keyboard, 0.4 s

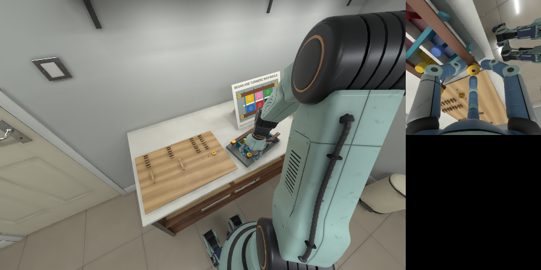R 245 597 392, 1 100 0, -51 1 -86, 33, tips 0 -25 146, 21 12 146, -22 12 146. Base. Head -26 49. Camera 1485, 0 75 66, 100 0 0

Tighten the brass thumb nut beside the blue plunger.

> q1 x9 thumb 0 5 0 index -4 -2 0 middle 4 -2 0
